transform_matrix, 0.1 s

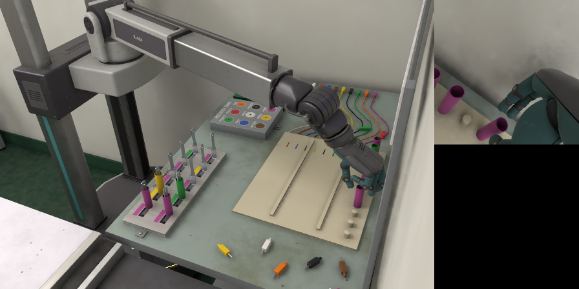R 914 -242 870, 0 0 -100, 100 -2 0, 32, tips 15 24 121, 24 71 123, 6 71 123, -9 31 79, -18 32 70. Base. Camera 982 -1014 1517, -41 71 -57, 89 45 -7
matrix: 0.016 1.000 -0.002 0.914 1.000 -0.016 -0.003 -0.242 -0.003 -0.002 -1.000 0.870; gripper: 0.032; thumb: 0.015 0.024 0.121; index: 0.024 0.071 0.123; middle: 0.006 0.071 0.123; ring: -0.009 0.031 0.079; little: -0.018 0.032 0.070
base: 0.000 0.000 0.000

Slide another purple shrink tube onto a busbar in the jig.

matrix: 0.016 1.000 -0.002 0.914 1.000 -0.016 -0.003 -0.241 -0.003 -0.002 -1.000 0.856; middle: 0.006 0.070 0.123; ring: -0.009 0.031 0.078; little: -0.018 0.033 0.070
